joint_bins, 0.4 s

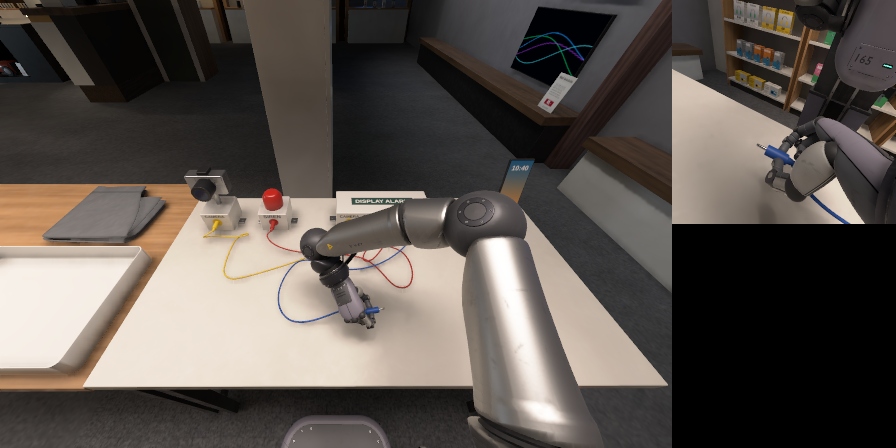R joints 111 11 52 97 134 100 75, 345 -80 58, 4 -58 -82, -100 -8 1, 3, tips 15 26 90, 17 46 91, 5 37 53, -8 36 47. Torso joints 715. Base. Head 0 46. Camera 132 -1 569, 69 0 -72, 0 -100 0

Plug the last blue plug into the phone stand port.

152 159 98 148 75 127 57 0 129 135 123 130 122 122 128 128 128 128 128 128 129 128 128 128 128 128
